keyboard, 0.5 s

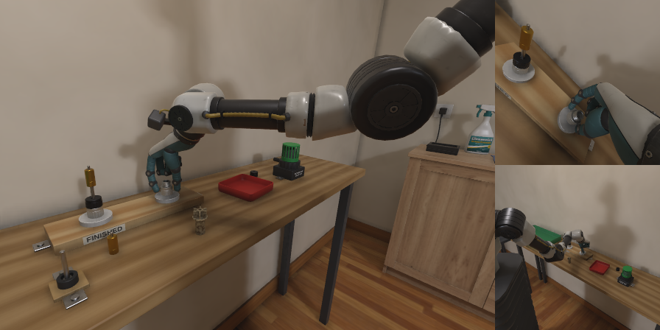R -182 218 528, 0 100 0, -86 0 51, 9, tips -2 30 124, 30 63 125, 6 44 70, -10 42 62, -21 41 56. Base. Camera 1068, 1 28 96, 100 -4 0

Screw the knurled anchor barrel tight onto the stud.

> x9 thumb 15 10 0 index -7 -12 -3
